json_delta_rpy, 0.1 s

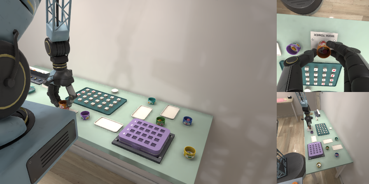R 552 215 65, 1 0 -100, 16 99 0, 35, tips 0 -28 175, 30 19 177, 0 31 178, -30 94 177. Camera -148 -350 552, 87 23 -44, 29 -96 6

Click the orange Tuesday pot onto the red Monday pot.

{"arm": {"position": {"x": -0.6, "y": 0.2, "z": -3.0}, "grip": 0.14, "index": {"index_x": 0.0, "index_y": -1.7, "index_z": -1.6}, "middle": {"middle_x": 0.0, "middle_y": 1.5, "middle_z": 0.9}}}
